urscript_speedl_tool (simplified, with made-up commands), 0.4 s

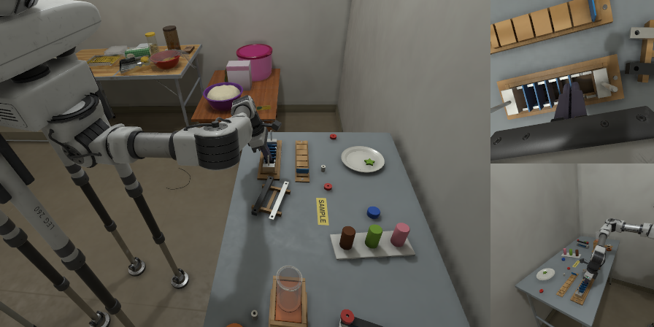R 28 698 842, 33 94 -5, -13 -1 -99, 1. Base. Camera 736, -6 65 76, 100 9 0

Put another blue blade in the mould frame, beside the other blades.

speedl(in_tool([0.000, 0.000, 0.000, 0.00, 0.00, 0.00]), a=5)
rq_move(227)
set_base([0.000, 0.000, 0.000])
